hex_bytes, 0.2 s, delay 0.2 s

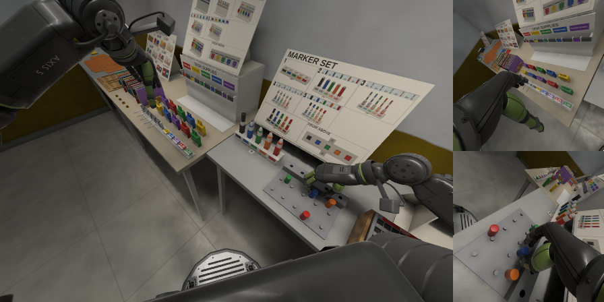R 306 475 235, 0 100 -1, -84 0 54, 29, tips 15 25 124, 23 69 125, 6 69 125, -10 40 66, -21 39 60. L -212 224 422, 0 100 0, 22 0 -98, 96, tips 15 12 123, 21 -106 124, 4 -106 125, -13 -107 122, -28 -104 102. Base. Camera 524, 0 75 66, 100 0 0

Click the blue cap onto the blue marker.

800800812800800800CB78008008008007DC8018007ED800800800800800800800800800800800800800000800800800800800800800800800800800800800800800800800800
